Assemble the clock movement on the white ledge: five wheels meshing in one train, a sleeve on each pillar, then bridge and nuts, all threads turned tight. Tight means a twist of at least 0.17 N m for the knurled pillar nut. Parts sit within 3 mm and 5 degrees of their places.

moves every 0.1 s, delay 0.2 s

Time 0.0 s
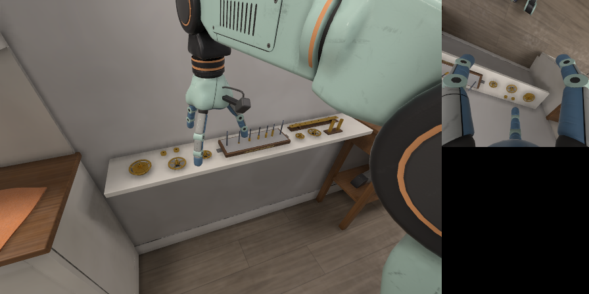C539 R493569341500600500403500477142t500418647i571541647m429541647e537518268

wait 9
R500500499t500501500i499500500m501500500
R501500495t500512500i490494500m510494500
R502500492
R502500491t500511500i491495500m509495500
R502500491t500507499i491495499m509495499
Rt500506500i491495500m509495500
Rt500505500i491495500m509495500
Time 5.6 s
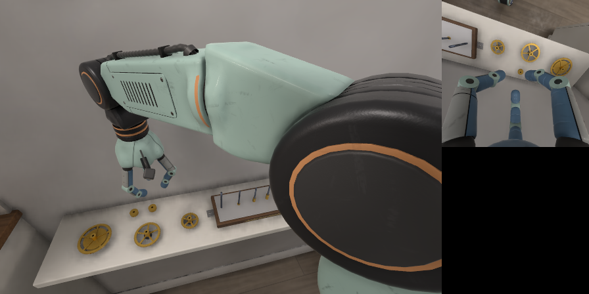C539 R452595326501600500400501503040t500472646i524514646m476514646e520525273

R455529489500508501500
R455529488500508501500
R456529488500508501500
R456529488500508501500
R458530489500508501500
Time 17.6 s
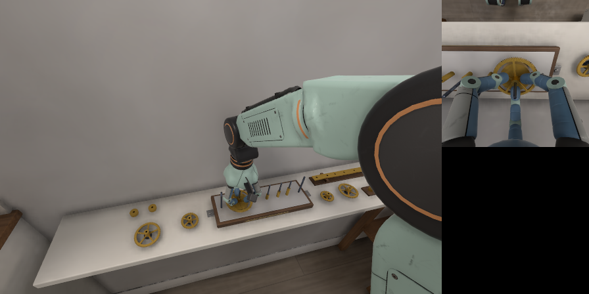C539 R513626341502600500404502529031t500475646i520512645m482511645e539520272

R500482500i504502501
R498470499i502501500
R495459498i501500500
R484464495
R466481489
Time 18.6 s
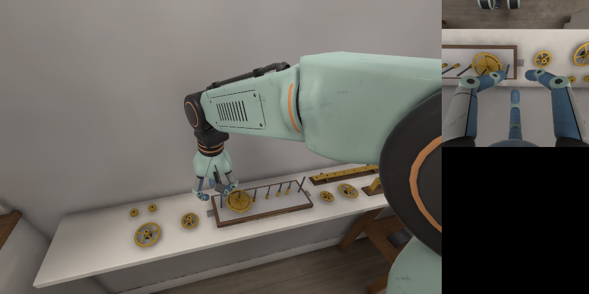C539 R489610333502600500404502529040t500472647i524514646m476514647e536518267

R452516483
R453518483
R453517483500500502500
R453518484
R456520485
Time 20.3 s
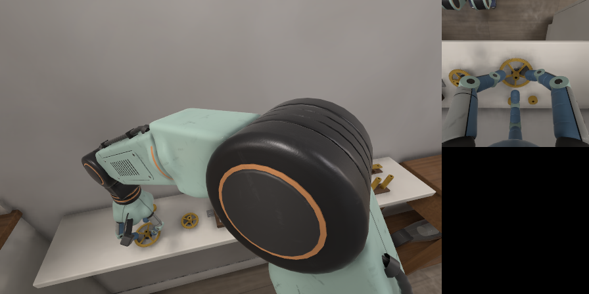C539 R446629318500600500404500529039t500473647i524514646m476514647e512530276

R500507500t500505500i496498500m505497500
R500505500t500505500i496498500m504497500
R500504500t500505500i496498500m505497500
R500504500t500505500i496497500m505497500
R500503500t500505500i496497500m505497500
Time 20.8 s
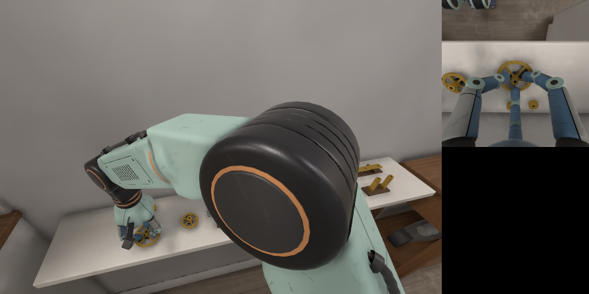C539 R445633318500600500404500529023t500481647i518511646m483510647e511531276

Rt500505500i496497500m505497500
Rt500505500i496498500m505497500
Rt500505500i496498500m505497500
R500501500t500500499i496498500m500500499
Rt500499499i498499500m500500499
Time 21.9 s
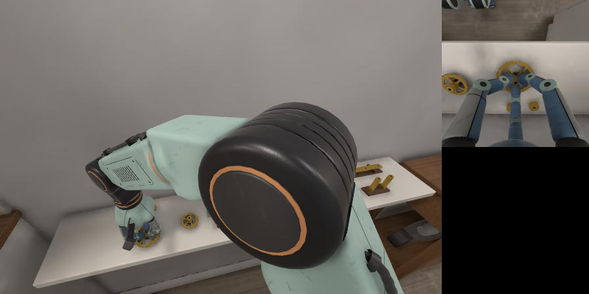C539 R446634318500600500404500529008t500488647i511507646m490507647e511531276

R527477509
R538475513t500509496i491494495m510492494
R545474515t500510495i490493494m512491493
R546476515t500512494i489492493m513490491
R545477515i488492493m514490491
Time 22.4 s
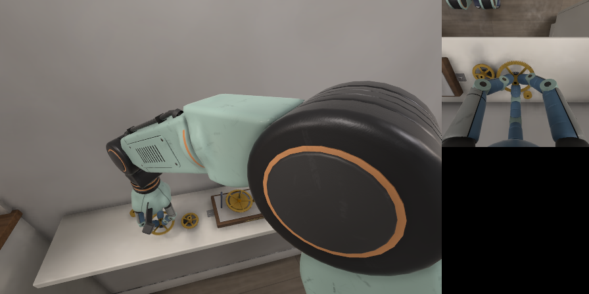C539 R462622323500600500404500529009t500488647i511507646m490507647e523524273

R546476515
R547477515m513490492
R546478516
R547483516
R549488516
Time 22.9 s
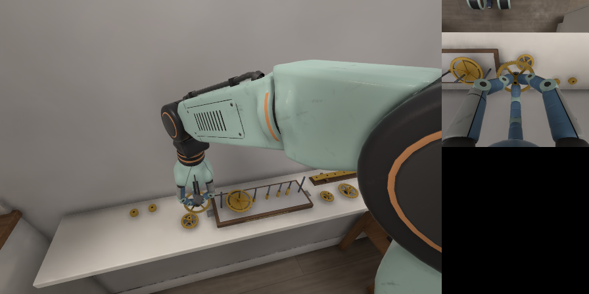C539 R487609331499600500404499529008t500488647i511506646m490506647e537518266

R551494517
R550500517
R550503517
R547505515
R536507511
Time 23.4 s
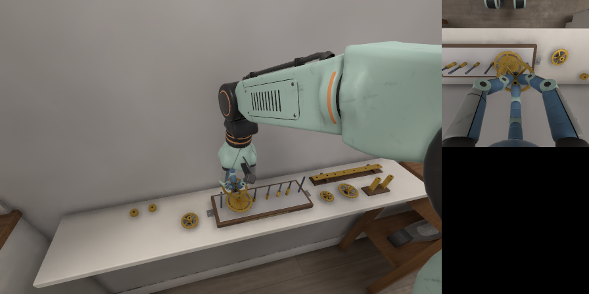C539 R517607341499600500404499529008t500488647i511506646m490506647e543516263

R525508508i489492493m512489492
R511505505
R503502502500500500500
R500500500
hold
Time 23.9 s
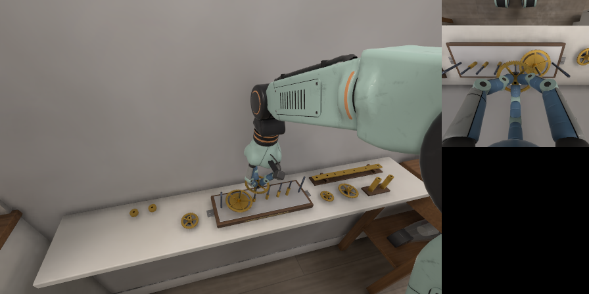C539 R526610344500600500404500529008t500488647i511506646m490506647e544517265

hold
hold
R499501500501500498500
R499502500502500497500
R499502499503500498500
R500503499503500498500
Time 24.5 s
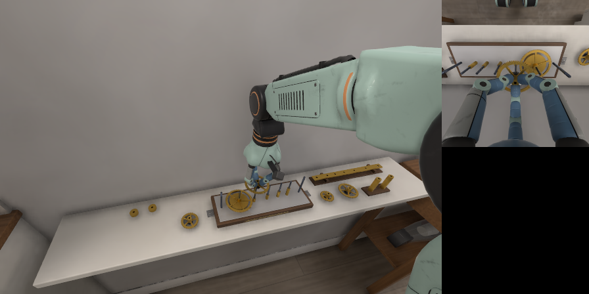C539 R525610344502600502404502529008t500488647i511506646m490506647e544517265

R500504499
R500505500
R500507500
R500509500
R500515500
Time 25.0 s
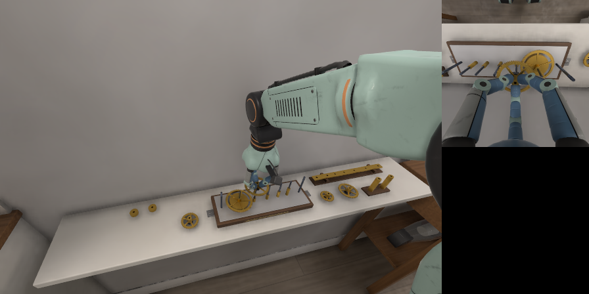C539 R525613344504600504404502529008t500488647i511506646m490506647e544516264

R500520500
R500521500
R500519500
R500514500m512488491
R500508499
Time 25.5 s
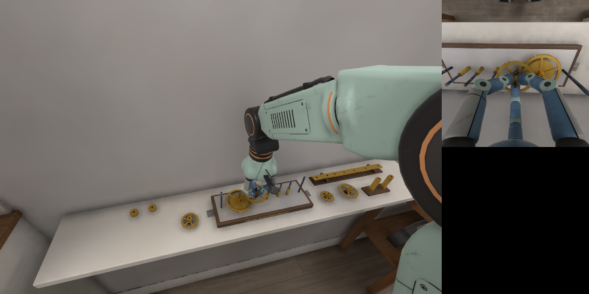C539 R525623344504600504404503529008t500488647i511506646m490506647e543518268

R500504499
R500501500
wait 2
Rt500507497i495496497m506494496
Rt500501500i499500500m501500500
Rt500498500i502501500m498501500
Rt500496500i504502500m496502500
Rt500489499i510505500m490505499
Rt500484499i516509500m484509499
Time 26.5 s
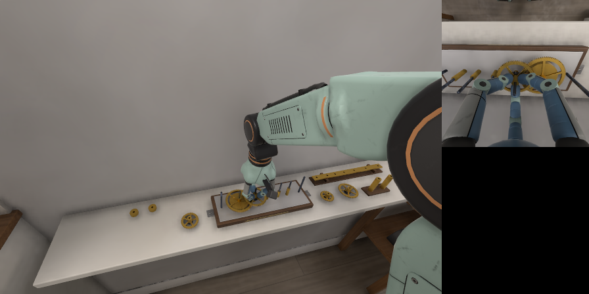C539 R525625344504600504404502529012t500486647i512508646m488507647e542518269

Rt500488499i518510500
Rt500494500m493504501
Ri502501501m499501501
Rt500503499i496498500m504498499
Rt500508497i490494498m510495496
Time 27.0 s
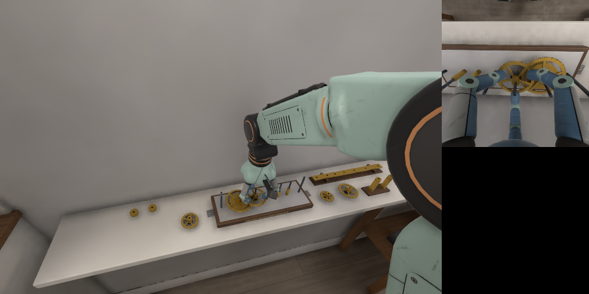C539 R525625344504600504404502529044t500471647i528516645m474515647e542518269

Rt500512496i486492495m514492494
Ri488493496
Rt500494503i505503503m494504503
R500494500
R500483500
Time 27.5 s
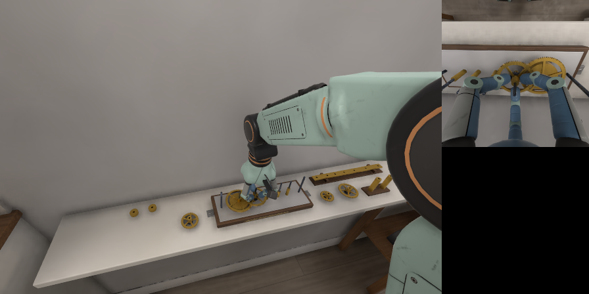C539 R525625344504600504404502529018t500482644i515509642m486508642e542518269

R502470500
R507459501t500499500
R519460503m499500500
R534470506
R545483507499500500500
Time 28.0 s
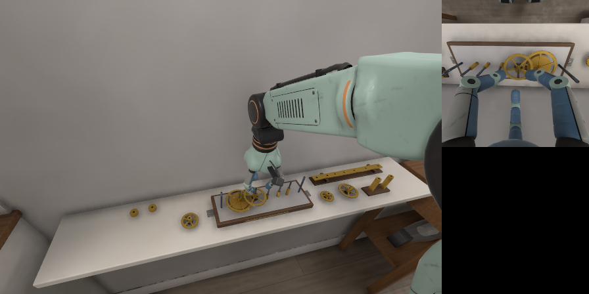C539 R529608345504600505404502529040t500473647i524514647m476514646e545516262

R551491508499500501500
R553495509499500500500
R553497508499500500500
R551499508499500500500
R552501508
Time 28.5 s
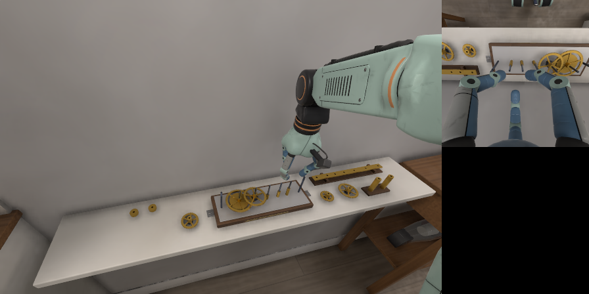C539 R556603349502600503404501529040t500472647i524514647m476514646e547516264

R553504508499500500500
R552508508
R550513508
R549517507499500500500
R549520507
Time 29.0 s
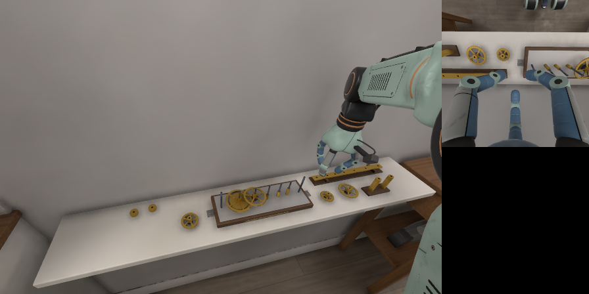C539 R587607353500600501404500529040t500472647i524514647m476514646e554520274

R548523508
R541527507
R532535505
R521536503500501500500
R509530501
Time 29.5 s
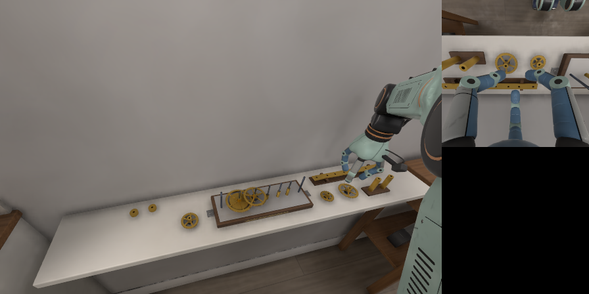C539 R607620356500600500404500529040t500472647i524514647m476514646e566528286

R502520500500500499500
hold
R500501500
R500500500
hold
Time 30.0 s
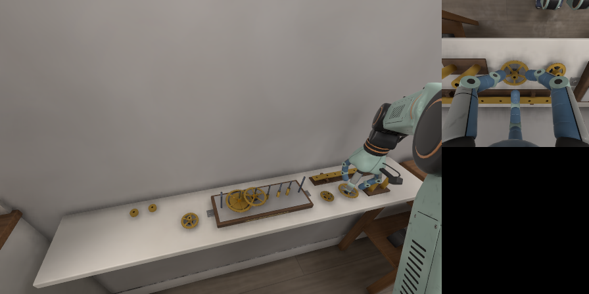C539 R610629357500600500404500529040t500472647i524514647m476514646e569531289

hold
R500505501t500506500i496497500m504498500
R501509501
R501509501t500506500i496497500m504498500
R500507500t500506500i495498500m504498500
R500505500t500506500i495498500m504498500
R500504500t500506500i495498500m504498500
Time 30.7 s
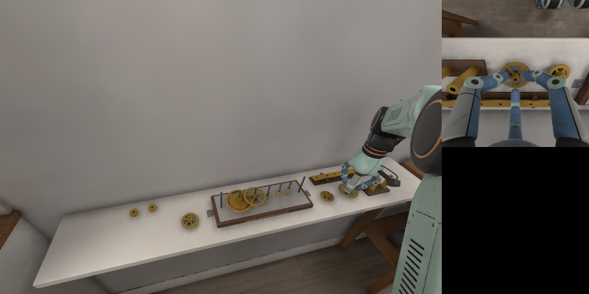C539 R610632357500600500404500529030t500479647i521511647m479512646e569532291

R500503500t500506500i495497500m504497500
R500503500t500506500i495497500m504497500
Rt500506500i495497500m504497500
Rt500501500i495497500m504498500
Rt500500499i495496499m504498500
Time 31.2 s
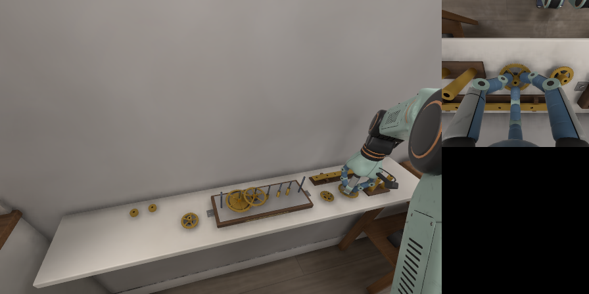C539 R610634357500600500404500529015t500487647i514509647m485509647e570532291

Ri494495499m504498500
Ri499498499m504498500
Rt500505498i495496497m503498498
Rt500510496i490494494m508496495
R500500500t500514494i485491491m512493492
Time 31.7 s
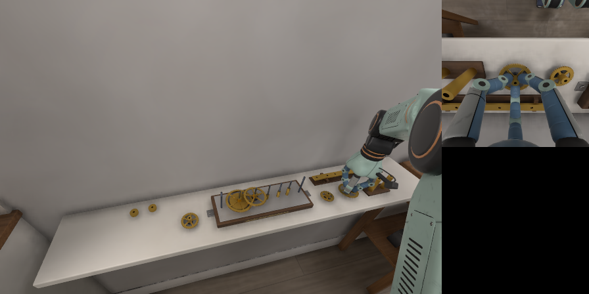C539 R610634357500600500404500529011t500486647i511507648m489506647e570532291

R499498500i485490490
R495491500i485489490
R488483498t500511494m512493493
R477476496i486489491
R467473495
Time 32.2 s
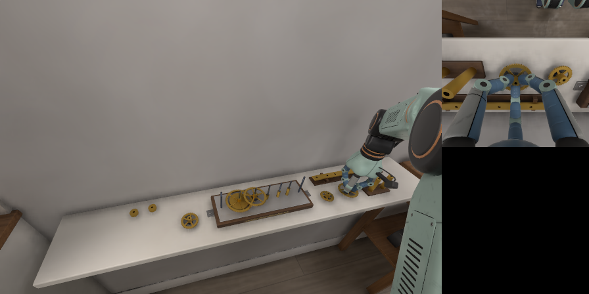C539 R609631357500600500404500529008t500489647i510508647m489506646e567531289

R461473495
R460474495
R459474494
R458473494
R458475494i487488491
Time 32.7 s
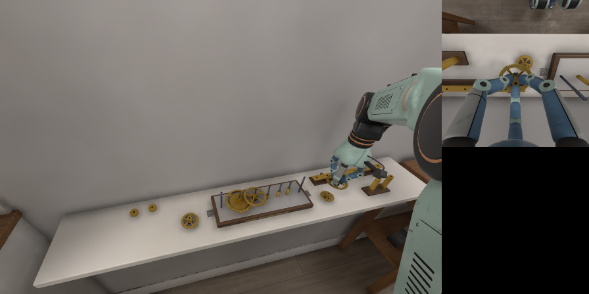C539 R589617354501600500404501529008t500489647i510508647m490506646e557522278

R457478494
R455486493
R452494493
R451499494
R451502493
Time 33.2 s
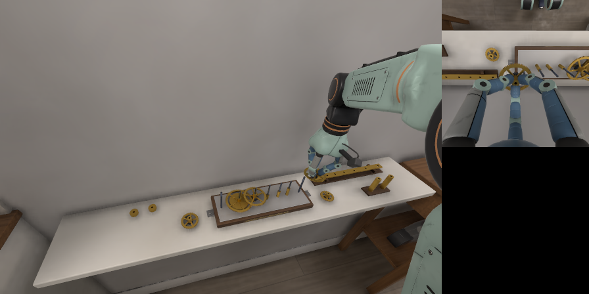C539 R563606350501600500404501529008t500488647i510508647m490506646e549518268

R453503493
R456505494
R468506496
R479507497
R490505499
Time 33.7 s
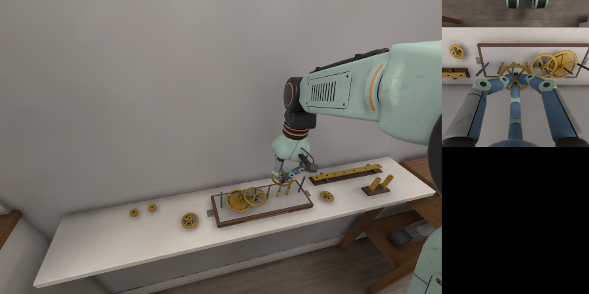C539 R540608347501600500404501529008t500488647i510508647m490506646e546517265

Ri487487490m512494493
hold
hold
hold
R501501500501500501500
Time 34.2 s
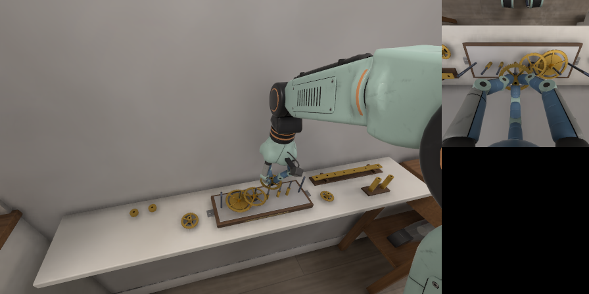C539 R536610346500600500404500529008t500488647i510507647m490506646e545517266

R501502500502500502500
R501502499502500502500
R500502500502500502500
R500504500
R500505500
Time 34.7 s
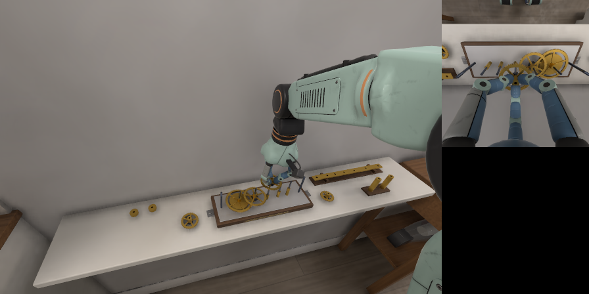C539 R537611346498600503404497529008t500488647i510507647m490506646e545516265

R500506500
R500508500
R500513500
R500518500
R500519500i487487490m511493493
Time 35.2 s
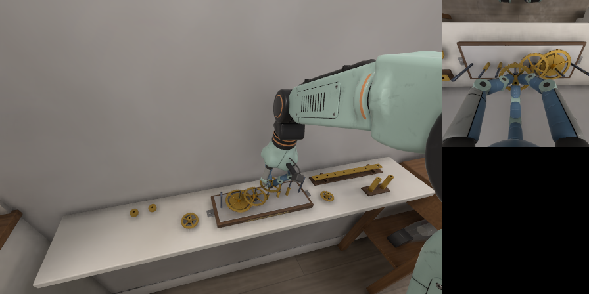C539 R537614347497600503404496529008t500488647i510507647m490506646e545517266

R500517500
R500512500
R500508499
hold
hold
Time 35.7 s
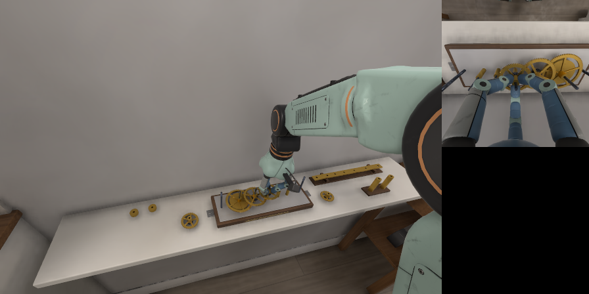C539 R537623347497600503404496529008t500488647i510507647m490506646e545518269

hold
Rt500506497i493493496m505497497
Rt500499500i499500500m501500500
Rt500498500i502501500m498501500
Rt500496500i504502500m497502500
Rt500489500i510505499m491505500
Rt500485500i514507499m485509500
Rt500488500i511505500
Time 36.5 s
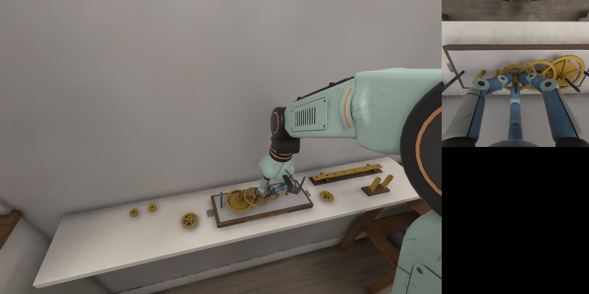C539 R537623346497600503404496529017t500483647i514509647m486508646e545518269

Ri506503500m492504501
Rt500493501m499501501
R501501500
Rt500495501i503501501
Rt500496501m501499500
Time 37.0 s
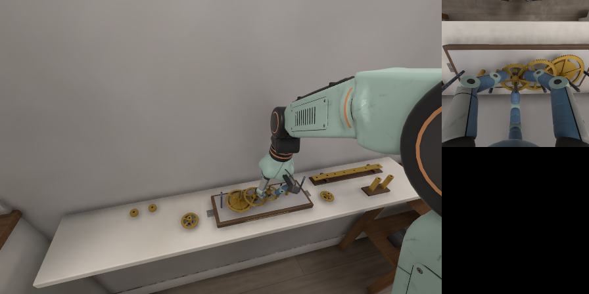C539 R537623347497600503404496529040t500472646i523514646m475515647e545518269

R500495500t500498501
R500485500t500500501
R498472500t500502500
R495461499i499499500
R484461496t500502499
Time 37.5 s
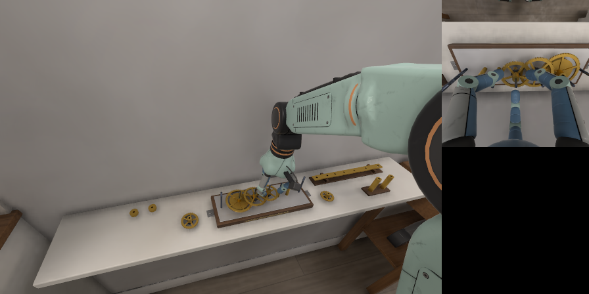C539 R536617346497600503404496529042t500470647i525515647m476514647e545517266

R470470491
R459480488499500499500
R454489487
R452495487
R451497486499500500500
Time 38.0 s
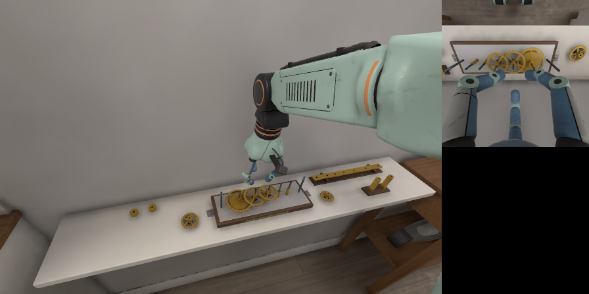C539 R520602342498600503404498529040t500472646i524514647m476514647e544515260

R452499486
R451501486498500500500
R452505486
R454513487499500500500
R460523488
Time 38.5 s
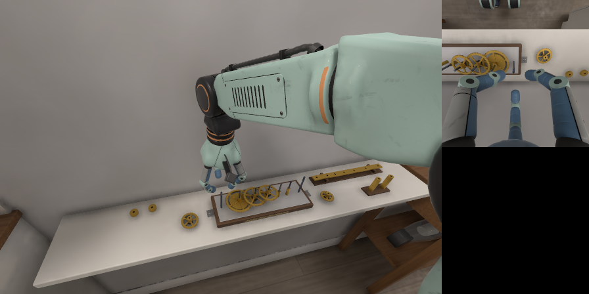C539 R493602334500600501404499530040t500472646i524514647m476514647e540517264

R466533490
R474540492
R482543495499499500500
R489540497
R495531499500500501500
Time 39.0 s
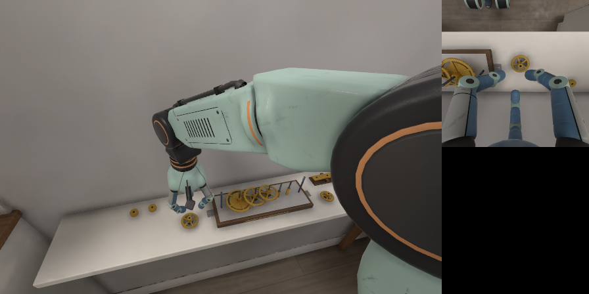C539 R476622329501600500404501529040t500472646i524514647m476514647e530521271

R498518499
R500507499
hold
hold
hold
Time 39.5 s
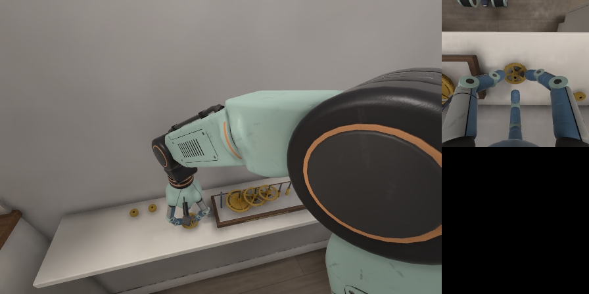C539 R475629328500600500404500529040t500472646i524514647m476514647e527523274

hold
R500504501t500505500i495497500m505497500
R500508501
R500508501i495497500m505497500
R500507500t500505500i495497500m505497500
R500505500t500505500i495497500m505497500
R500504500i495497500m505497500
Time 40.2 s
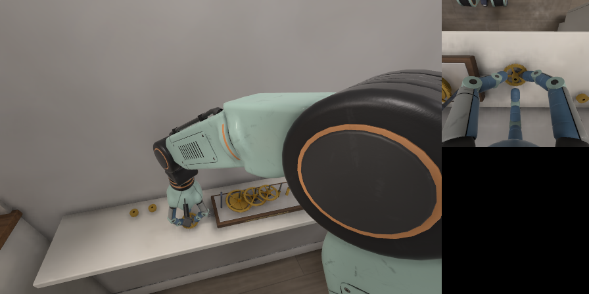C539 R475632329500600500404500529030t500477646i519511647m481511647e526524275

R500503500t500505500i495497499m505497499
R501503500t500505500i495497499m505497499
Ri495497500m505497500
R500500500t500505500i496498500m504498500
Rt500505500i500501500m502499500
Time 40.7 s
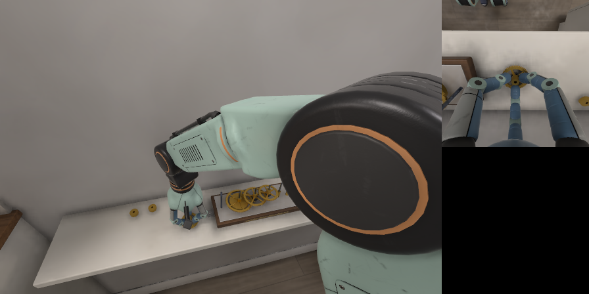C539 R475634329500600500404500529014t500484646i513507646m488507646e526525276

Rt500501500i498499499m502499499
Rt500504498i492496496m508496496
Rt500507495i487492492m513492492
Rt500510494i485491491m515491491
Ri486492492
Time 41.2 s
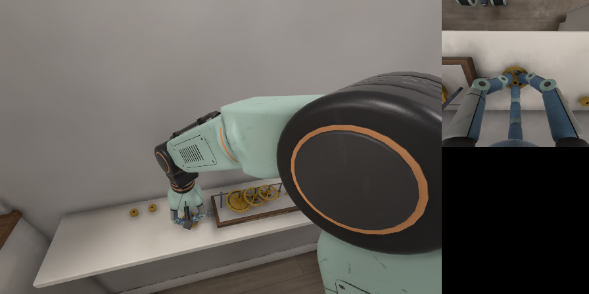C539 R475634329500600500404500529010t500486647i511506647m489506647e526525276

R500497500i487493493
R503488501m513492492
R507478502
R514468504
R521460506
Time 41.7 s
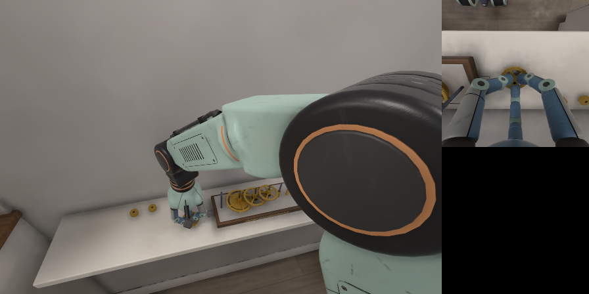C539 R476630329500600500404500529008t500487646i510505646m490506646e528523274

R528459508
R533462509
R538470511
R543479512
R547490514
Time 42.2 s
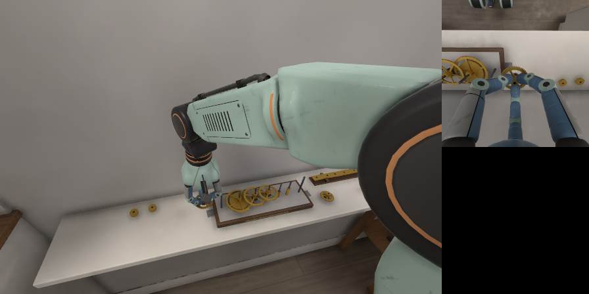C539 R490610333499600500404499529008t500487646i510505646m490506646e538517266

R549498514
R550501515
R549502514
R550503514i486494492
R551503514500501499500
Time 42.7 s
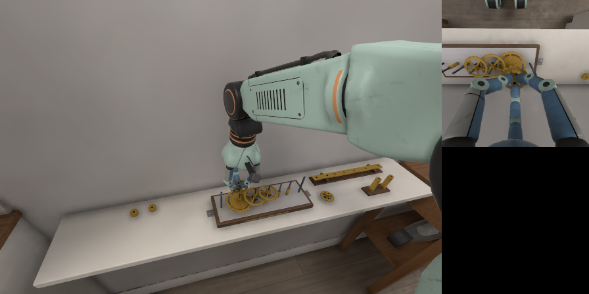C539 R516606340499600500404499529008t500487646i510505646m490506646e544516263

R549503513
R544504513
R534506510
R524507507
R511505503
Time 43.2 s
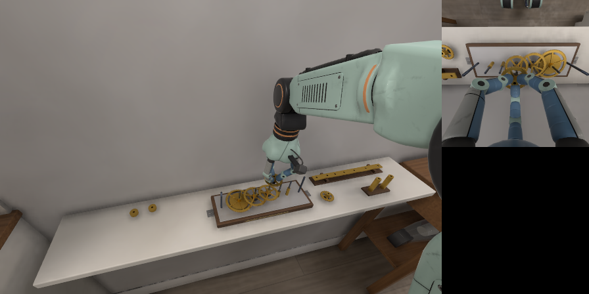C539 R542608347499600500405499530008t500487646i510506646m490506646e546517266

R503502501
hold
hold
hold
R499502500502500500500
R499504499503500501500
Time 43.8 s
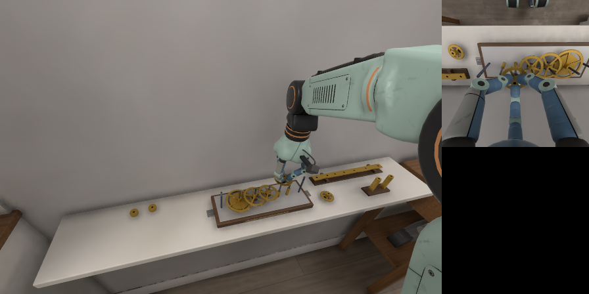C539 R546610349500600500405500530008t500487646i510506646m490506646e546517267

R499506499
R500507500
R500509500
R500512500
R500517500
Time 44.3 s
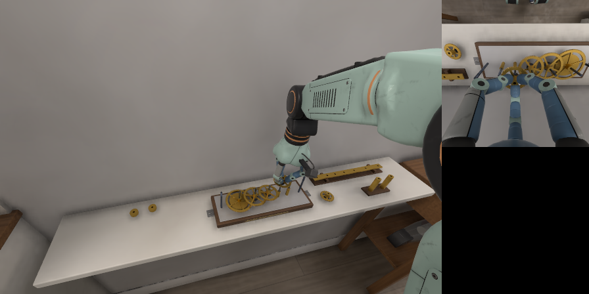C539 R546613349499600503405498530008t500487646i510506646m490506646e546517267

R500520500
R500517500
R500511500
R500504500
Ri488494493
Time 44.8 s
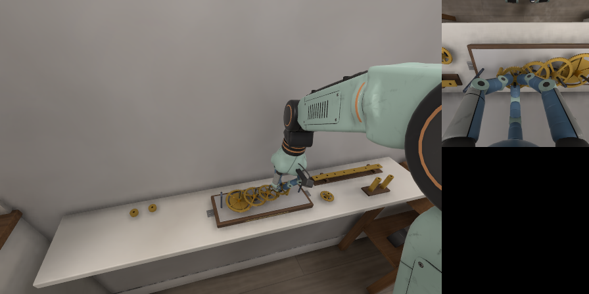C539 R546622349499600502405498530008t500487646i510506646m490506646e546519270

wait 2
Rt500505498i494497497m507496496
Rt500500501i499500500m501500500
Rt500498500i502501500m498501500
Rt500496500i503502500m496502500
Rt500489499i510506500m489506500
Rt500485500i516509500m485509500
R500501500t500490500i517510500m484510500
Rt500492501i515509500m487508500
